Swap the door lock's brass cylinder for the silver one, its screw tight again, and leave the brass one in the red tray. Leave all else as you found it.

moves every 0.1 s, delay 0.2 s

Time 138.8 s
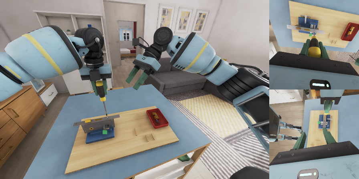C531 R496544333442575467450500587058e587535313 L463558336501600500598500518029e423523272

L515506493508492485500
L517510492508493484500
L517509492507493483500e471524494
L516508493507493483500e475526493
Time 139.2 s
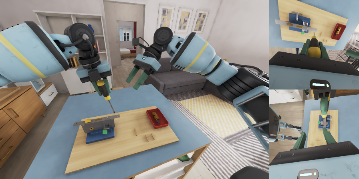C531 R496544333442575467450500587058e587535313 L469556333519597512594478527029e412525269

L516509493506493483500
L516507492506493483500
L515511492506494483500
L515507493506494484500
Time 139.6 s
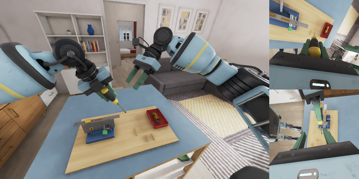C531 R496544333442575468450499587058e587535313 L476560330540588526582453532029e400536266

R499501499 L513507494505495485500
R495507497 L510505495504497488500
R490514495 L506503496503499492500
R484521491 L503501498
